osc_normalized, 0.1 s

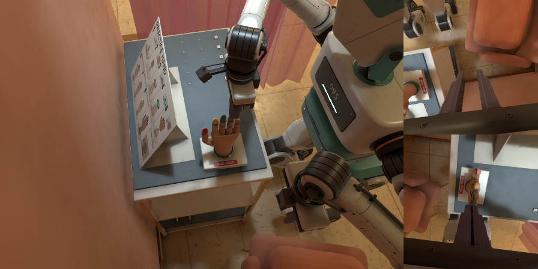R 432 5 1047, 0 0 -100, -7 -100 0, 2. L 370 282 1020, -1 1 -100, 6 100 1, 25. Base. Camera 594 402 1742, -8 -45 -89, -98 20 -1

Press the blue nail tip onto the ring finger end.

[0.005, -0.001, -0.023, 0.000, 0.000, 0.000, 1.00, 0.000, 0.000, 0.000, 0.000, 0.000, 0.000, 0.60, 0.000, 0.000, 0.000]
